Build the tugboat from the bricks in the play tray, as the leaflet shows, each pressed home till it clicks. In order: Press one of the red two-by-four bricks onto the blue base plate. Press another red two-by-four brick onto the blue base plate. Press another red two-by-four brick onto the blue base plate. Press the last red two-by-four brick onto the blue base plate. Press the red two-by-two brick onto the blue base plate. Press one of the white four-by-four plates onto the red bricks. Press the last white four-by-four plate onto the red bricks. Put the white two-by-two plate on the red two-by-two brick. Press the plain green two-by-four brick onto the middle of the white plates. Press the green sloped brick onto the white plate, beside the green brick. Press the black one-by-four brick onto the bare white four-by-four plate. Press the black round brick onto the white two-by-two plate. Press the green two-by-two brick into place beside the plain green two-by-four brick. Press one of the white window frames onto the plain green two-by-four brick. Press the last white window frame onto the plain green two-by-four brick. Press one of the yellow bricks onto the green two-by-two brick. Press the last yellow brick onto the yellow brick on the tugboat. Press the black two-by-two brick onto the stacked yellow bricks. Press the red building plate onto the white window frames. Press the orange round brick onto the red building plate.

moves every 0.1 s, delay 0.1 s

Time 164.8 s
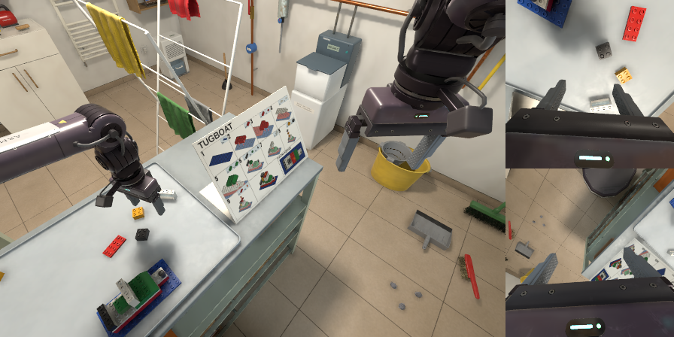C548 R552573316501600500400501497110e601495256 L426647345500600499406500534078e389557283

L501509546501490500500e542495533
L501514541501491500500
L501520530501493500500
L500522518501496500500
L500519507501498501500
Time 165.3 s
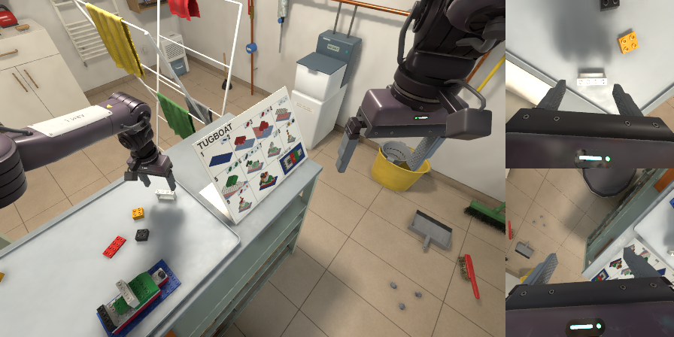C549 R552573315501600500400501497110e601495256 L426655367500600500402500518078e410557299

L500513501
L500507498500499500500
hold
hold
hold
hold
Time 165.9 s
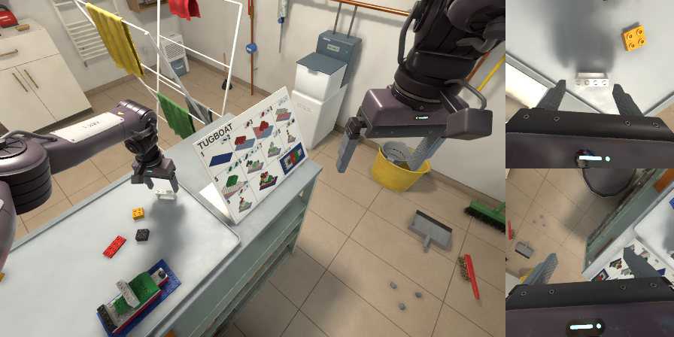C548 R552573315500600500400500497110e601495256 L426660369500600500401500516078e416562301

hold
L499500497
hold
hold
L499500499500498500500
L499502501501496500500
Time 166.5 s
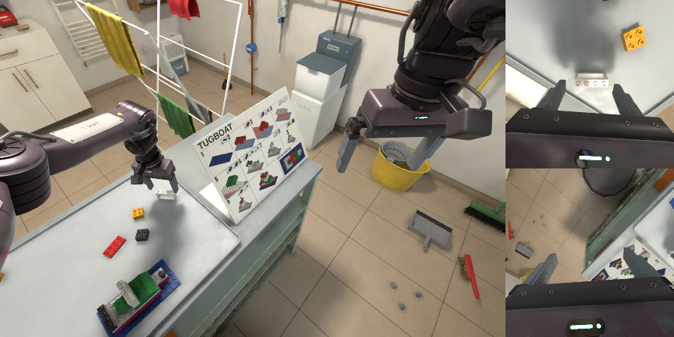C548 R552573315500600500400500497110e601495256 L426661369500600500401500516078e416562301

L500510501501495500500
L499518501500495500500
L499519500
L500516499
L501511498
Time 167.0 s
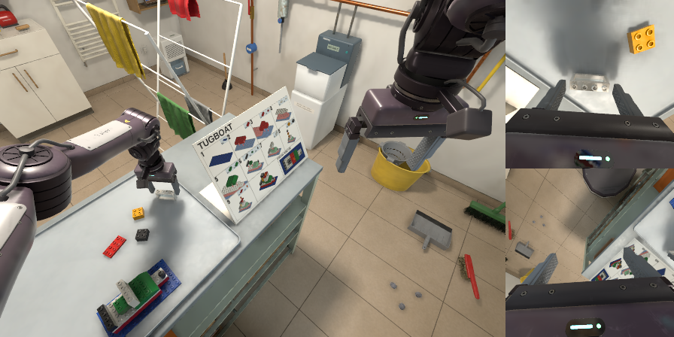C548 R552573315500600500400500497110e601495256 L425668371500600500400500508078e422568302

L500506497
hold
L500500497
hold
hold
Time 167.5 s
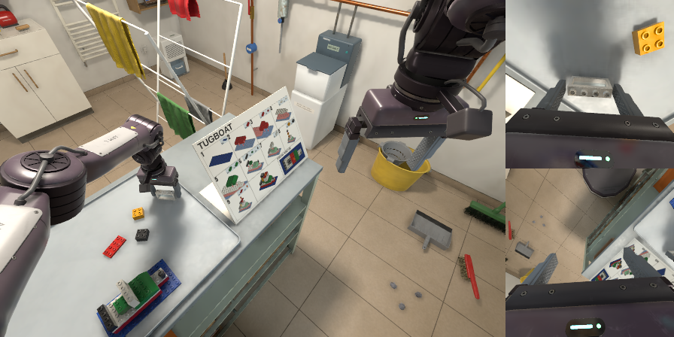C548 R552573315500600500400500497110e601495256 L426672371500600500400500509078e424570302

hold
hold
L500498496
hold
hold
L500498497
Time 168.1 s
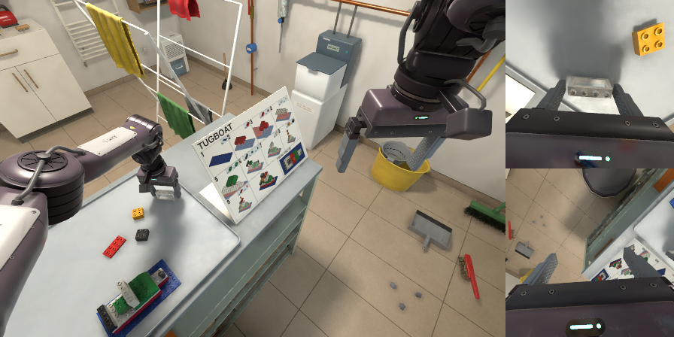C548 R552573315500600500400500497110e601495256 L426671371500600500400500509078e424570302

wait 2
L500499497500500500460
L500499497500500500460
L500499497500500500460
L500499497500500500460
L500499497500500500460
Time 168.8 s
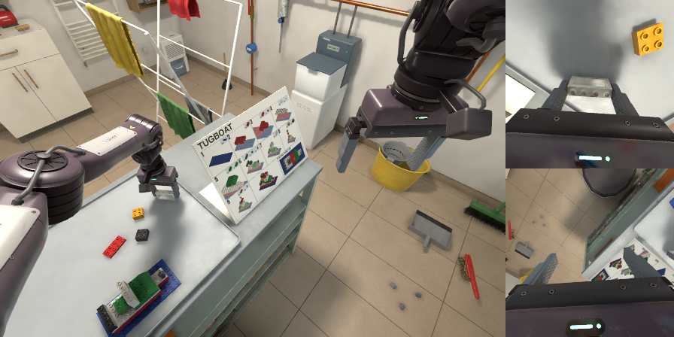C548 R552573315500600500400500497110e601495256 L426671371500600500400500509063e424570302

L500499497500500500490
L500498497500500500490
L500498497500500500490
L500495497
L500491497
L500482496
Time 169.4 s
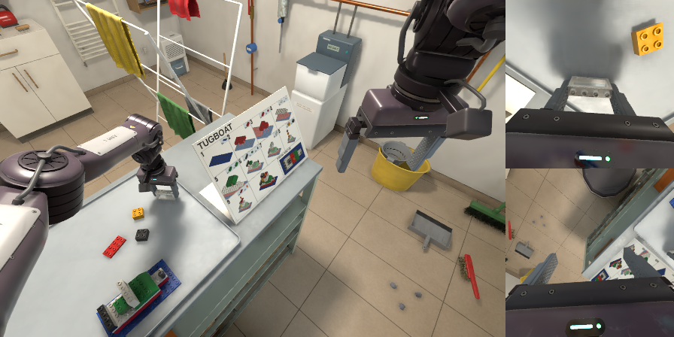C548 R552573315500600500400500497110e601495256 L426671370500600500400500509063e423570302

L501470495
L500461490500502500500
L500456483500504500500e470471490
L501459474500506499500e466472486
Re497500503 L502468462499509500500e465474480
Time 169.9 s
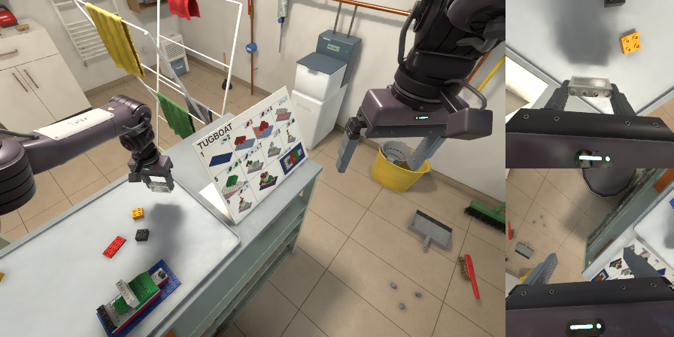C549 R552573315500600500400500497110e601495255 L426654367500600501401500512063e410558298

L502480453499511500500e467481476
L502492449499512500500e468489474
L503499447499513500500e471496473
L503500448499513500500e474498473
L503500448499513500500e477500473
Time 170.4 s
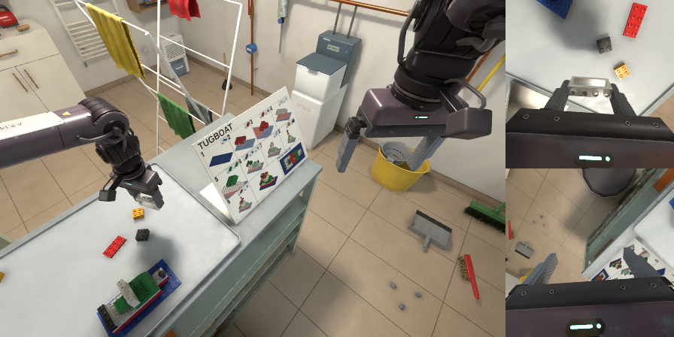C548 R552573316500600500400500497110e601495256 L427644342500600501405499532063e390549284

L503500448499513500500e481500474
L503500448499513500500e482502473
L503499448500513500500e483503471
L503499450500512500500e485502472
L502500452499511500500e487504473
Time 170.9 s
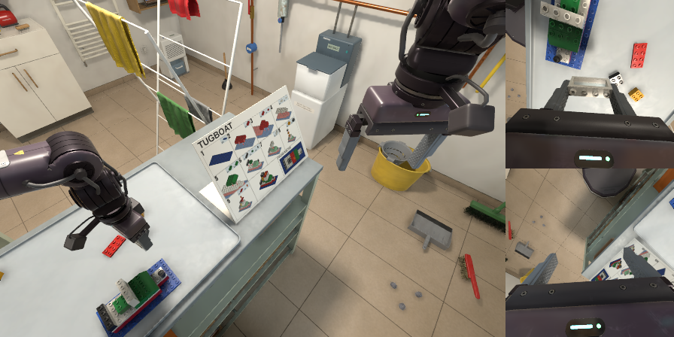C548 R552572316500600500400500497110e601494256 L428643314500600501417499555063e378548267

L502501458499510500500e489504475
L502503466499508500500e492503480
L502504477500506500500
L501505487500503500500
L501505494
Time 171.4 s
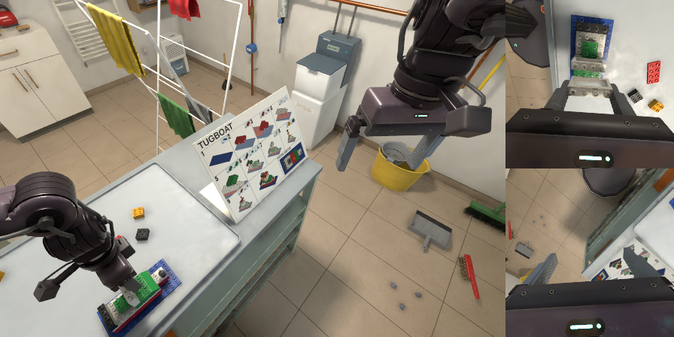C548 R552573316500600500400500497110e601495257 L429645294500600500427500569063e373551255

hold
L501500499500501500500
hold
hold
L500499500
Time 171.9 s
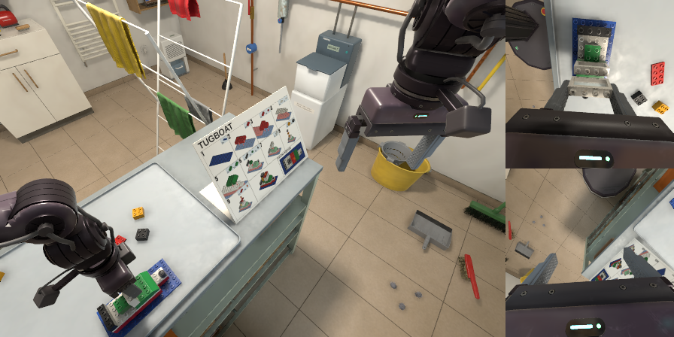C548 R552573316501600500400501497110e601495257 L429647292500600500428500570063e373552254

L500502501
L501511501
L501520500
L501521499
L500517499
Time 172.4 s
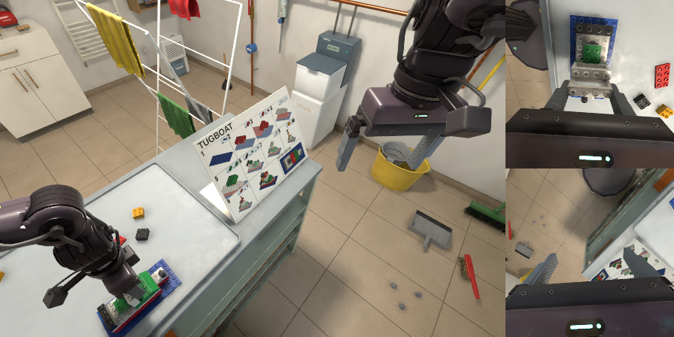C548 R552573316500600500400500497110e601495257 L429653293500600500428500570063e373553256

L500511499
L500506498
L498502499
L496500498
L499500496
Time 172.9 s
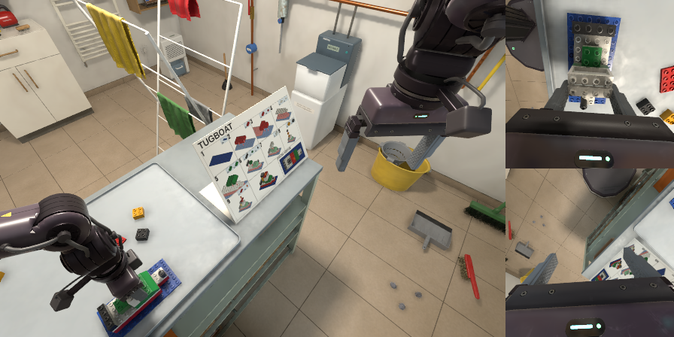C548 R552573316500600500400500497110e601495257 L429657293500600500428500570063e373555257

L503501495
L502501498
L499502502
L499506501
L500509499
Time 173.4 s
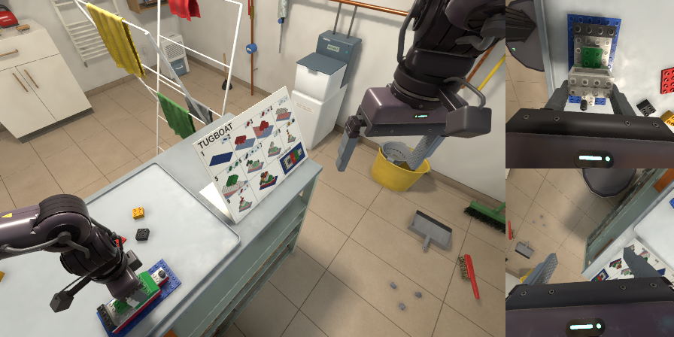C548 R552573316500600500400500497110e601495257 L429658293500600499428501570063e373555257

L501508499
L501507499
L501504499
L501501499
L501500499
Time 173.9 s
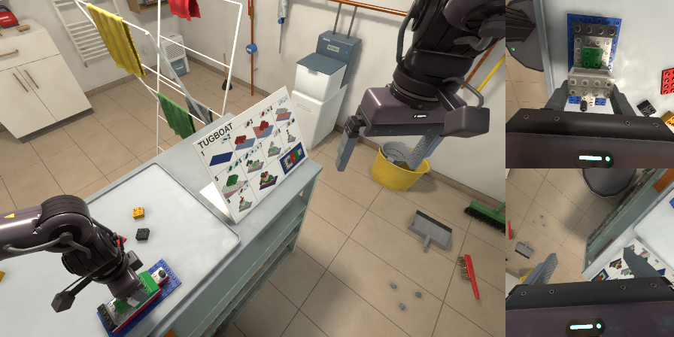C548 R552573316501600500400500497110e601495257 L429658293500600500428500570063e374555258

hold
hold
hold
L501500499500500500513
hold
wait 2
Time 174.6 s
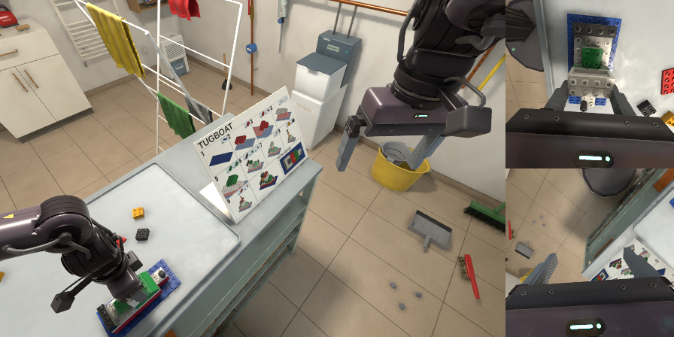C548 R552573316501600500400501497110e601495257 L429658292500600500428500570063e374555257

hold
hold
hold
L500498499
L500497499
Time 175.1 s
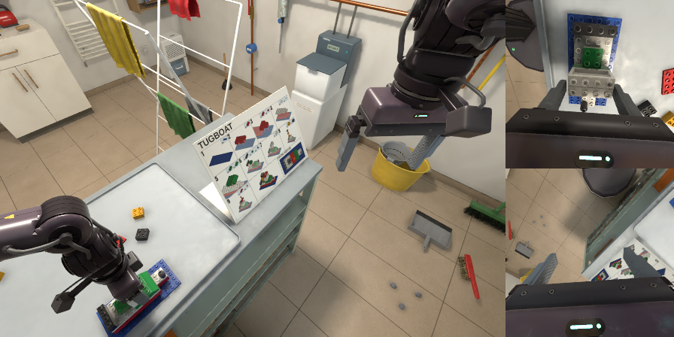C548 R552573316501600500400501497110e601495257 L429658292500600500428500570076e374555257

L501494500
L501488499
L500477499
Re499500501 L499468502500501500500e498489494
L494469517500504500500
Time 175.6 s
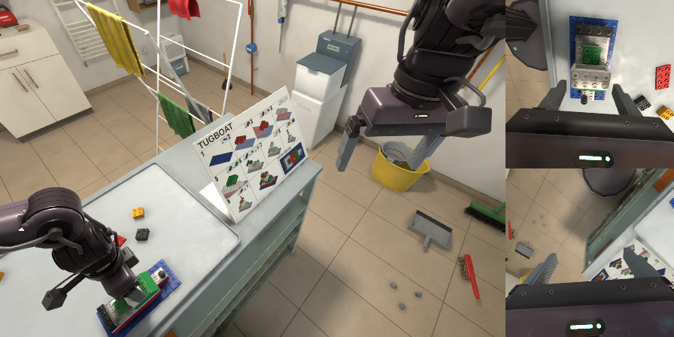C548 R552573316501600500400501497110e601495256 L429651293500600500429500570076e373554255

L487477533500507501500
L483488543500509500500
L482496547500511500500
L482499547500511500500
L482499547500510500500e514493529
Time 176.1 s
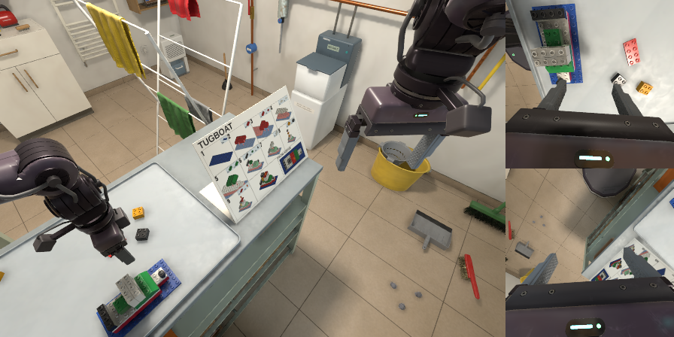C548 R552573316501600500400501497110e601495256 L421642314500600500441500581076e375549260

L482501546501510501500
L483503546501510501500
L483509545500510500500
L483514543501510500500
L485522537501508501500
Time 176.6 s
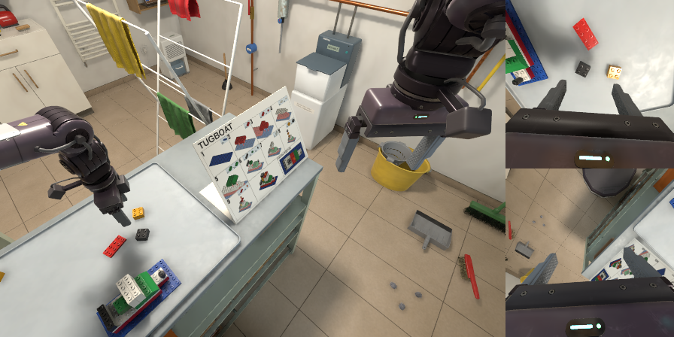C548 R552573316501600500400501497110e601495256 L411646340501600499458501591076e383548275

L489529529501506501500e523511528
L493529517501504500500
L496525508501503500500
L499519502
L500511499
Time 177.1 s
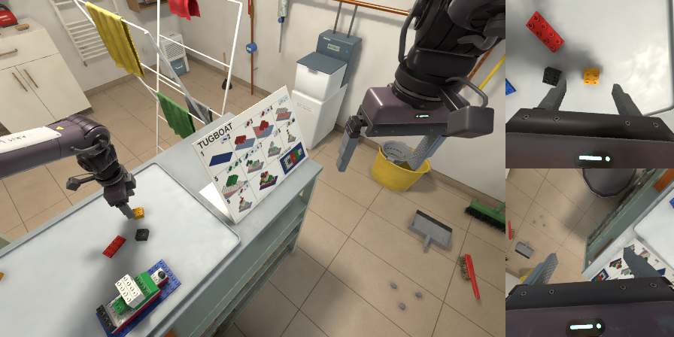C548 R552573315501600500400501497110e601495255 L406660352500600500467501594076e393554287

L500504499
L501501499
hold
hold
hold
hold
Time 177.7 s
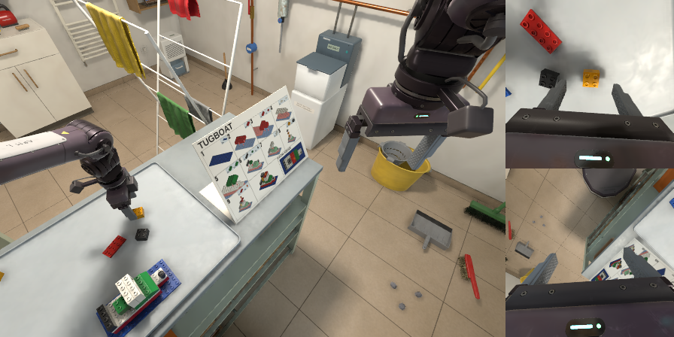C548 R552573315501600500400501497110e601495256 L406662352500600500467500594076e394556288

hold
L501499500
hold
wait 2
L500502499500500500470
L500507499
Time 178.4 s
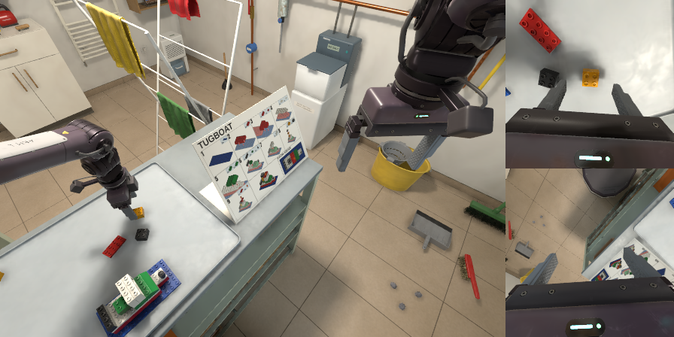C548 R552573315501600500400501497110e601495256 L406662352500600500467500594076e394556288

L500513499
L500517499
L501516499
L501513499
L500509499
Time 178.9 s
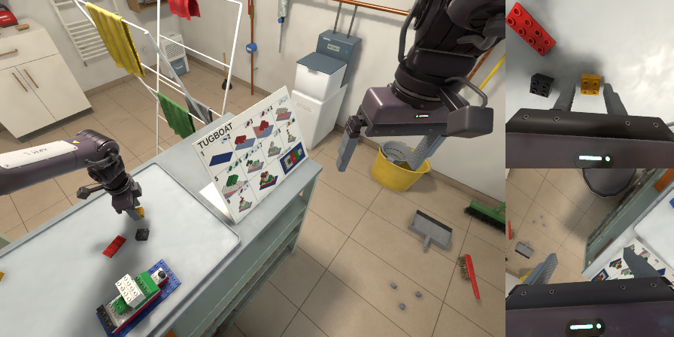C548 R552573316501600500400501497110e601495256 L406670353500600500467500594046e397560289

L500505499
hold
hold
hold
L501499499500499500460
L501499498500499500460
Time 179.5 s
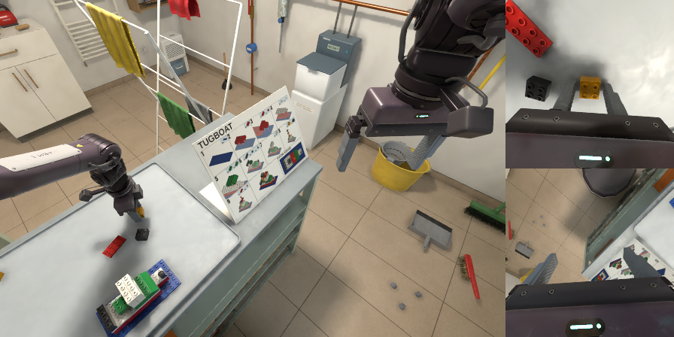C548 R552573315501600500400501497110e601495256 L406673353500600500467500594046e398562290

L501499498500500500460
L500499499500500500460
hold
hold
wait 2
L501495498
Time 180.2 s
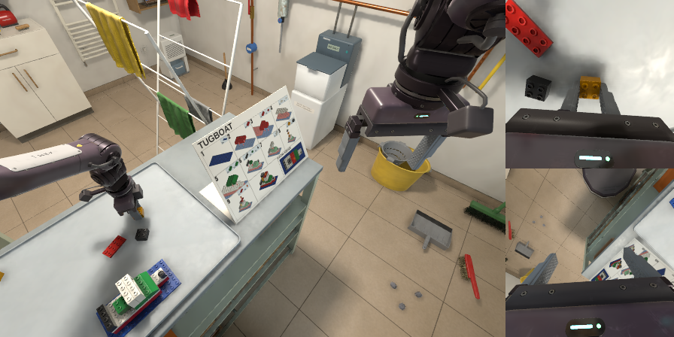C548 R552573315501600500400501497110e601495256 L406673353500600500466500594030e398562290

L501490498
L500481498
L500469496
L502459491500499500500e488476492
L504454483500497500500
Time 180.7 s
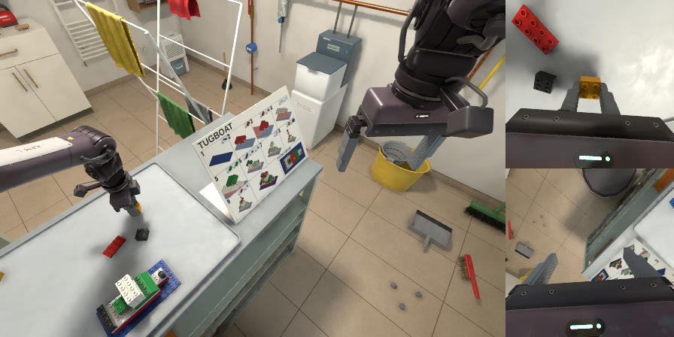C548 R552573315501600500400501497110e601495256 L406664352500600500466500594030e394557288

L506459471500495500500
L509471460499493500500
L510483453499491500500
L511493449499490500500
L512499448500490500500
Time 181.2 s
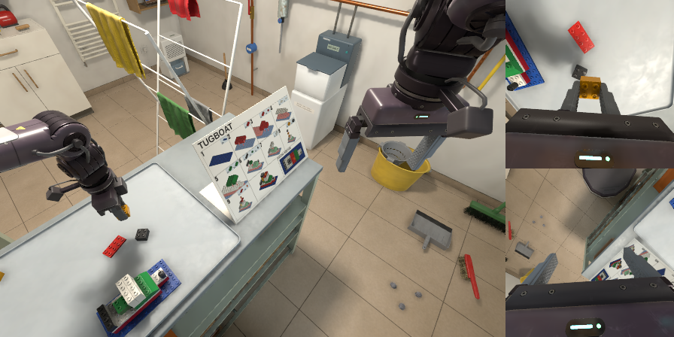C548 R552573316500600500400500497110e601495256 L410646335500600500456500590030e381549273

L512500447500490500500e486502469
L512500447499491500500
L512499447499491500500
L512500448500490500500
L512500451500491499500
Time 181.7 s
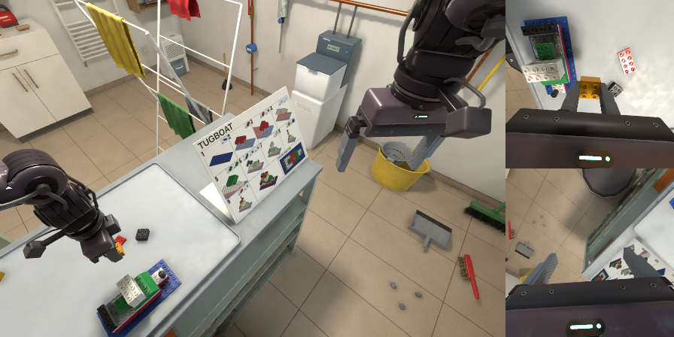C548 R552573316500600500400500497110e601495256 L416646306499600500440500580030e372551253

L510500457499492499500
L508502465499493500500
L506504475500495500500
L503506486500498500500
L502505494
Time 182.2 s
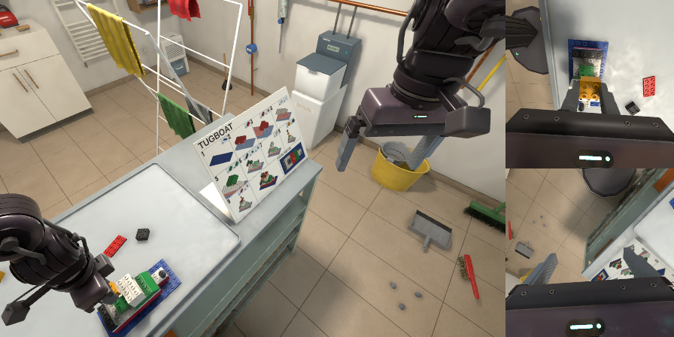C548 R552573316501600500400501497110e601495257 L421647285500600500429500570030e370554239

hold
hold
L500499498
hold
hold
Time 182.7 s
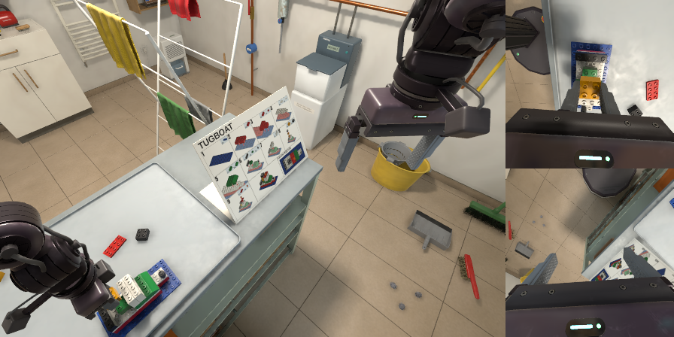C548 R552573316501600500400501497110e601495257 L421649284500600500428500570030e370554238

L501511499
L501522500
L501522501
L501518500
L501512499
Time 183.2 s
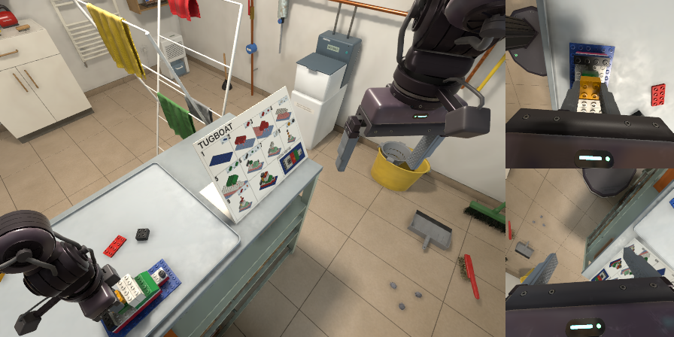C548 R552573316501600500400501497110e601495257 L421656284500600500428500570030e370555241

L501506498
L504501498
L506500499
L502500502
L497501504
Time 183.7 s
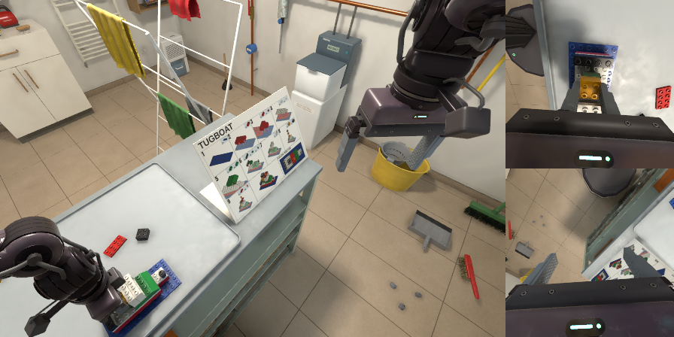C548 R552573316501600500400501497110e601495257 L422659284500600500428500570030e370556244

L499501500
L502503495
L502506496
L501510498
L500508498
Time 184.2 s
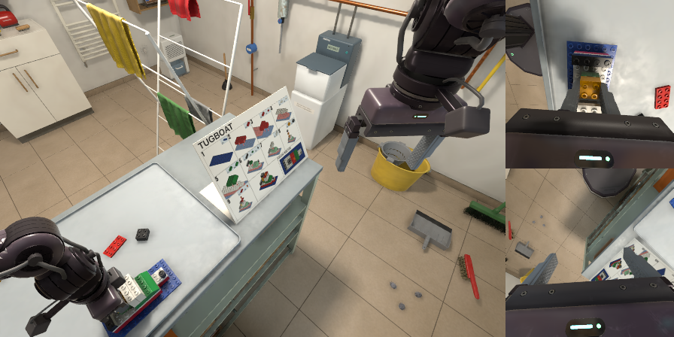C548 R552573316501600500400501497110e601495257 L422660285500600501428499570030e370556244

hold
L500504498
L500501498
L500500498
hold
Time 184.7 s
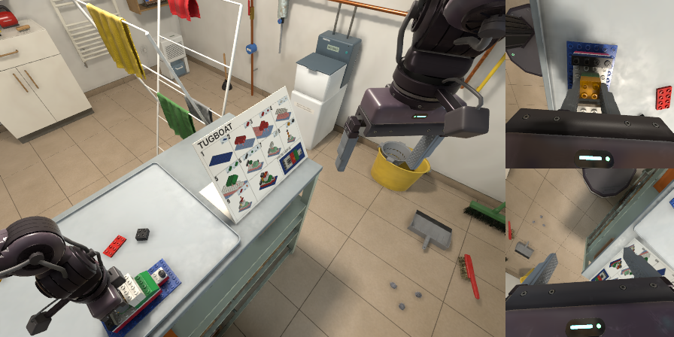C548 R552573316500600500400500497110e601495257 L421660285500600500428500570030e370556244

hold
hold
L501500498500500500515
hold
hold
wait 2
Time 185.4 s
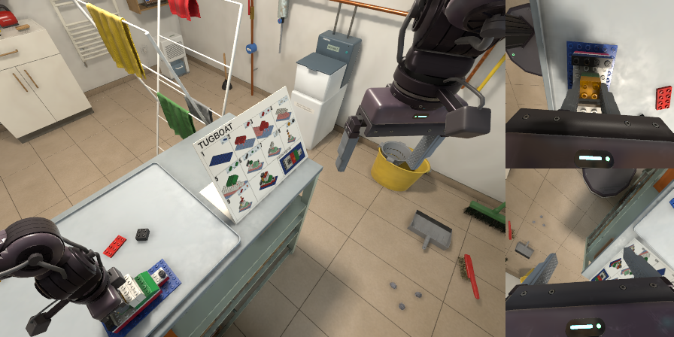C548 R552573316501600500400501497110e601495257 L421660285500600500428500570030e370556243

hold
hold
hold
L500497499
L500493499
L500489499
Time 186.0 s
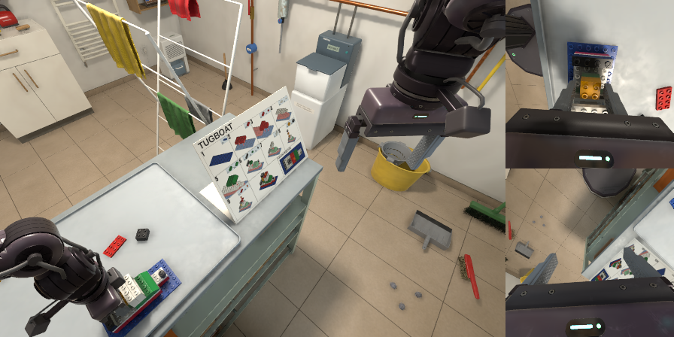C548 R552573316501600500400501497110e601495257 L421660284500600500428500570045e370556243

L495483500500501500500
L487479502500502500500
L472486505500506500500
L457496507500510501500
L451500509500511501500
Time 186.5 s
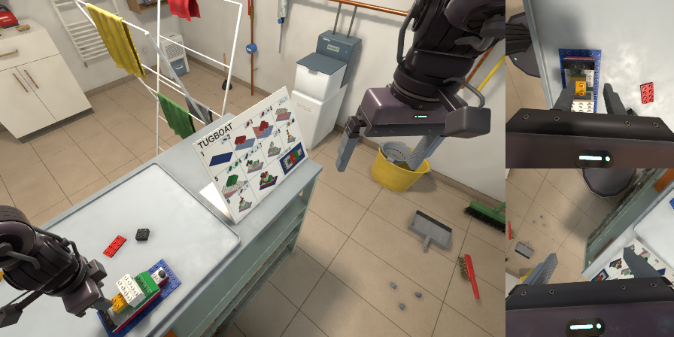C548 R552573316500600500400500497110e601495257 L412652286500600500433500575045e369555234

L450500509500510500500
L450499509500510500500e502502488
L451499509500511501500e501503494
L451499509500511501500e501502500
L451499509500511500500
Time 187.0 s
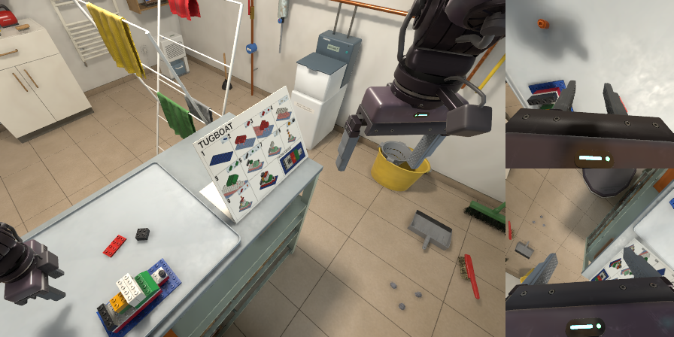C548 R552573316501600500400501497110e601495257 L384652292500600500450500587045e370555225

L451499509500511500500
L451499509500511501500
L452499508500510501500
L452499509500510501500
L451500509500511501500
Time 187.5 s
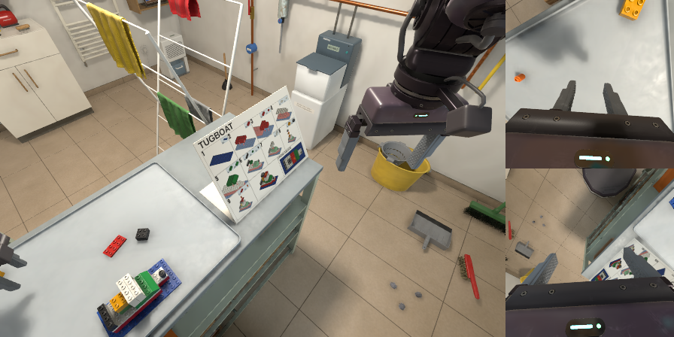C548 R552573316501600500400501497110e601495257 L356652297501600500469501595045e370554230

L452501509501511500500
L455505508501510500500
L459510507500509501500
L470515505500506501500
L482518503500504501500e508506529
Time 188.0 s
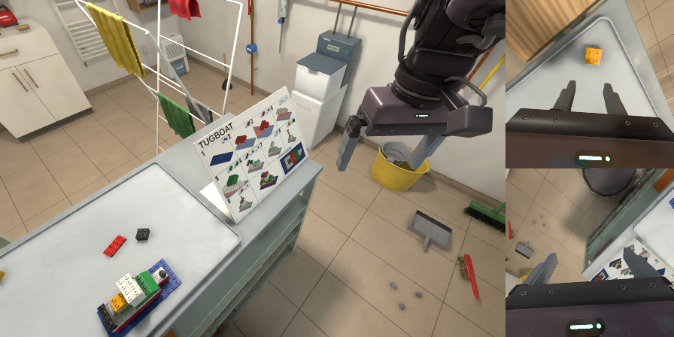C548 R553573316501600500400501497110e601495256 L331656302501600500488500599045e371555246

L492514500
L497508500
L500504497
hold
hold
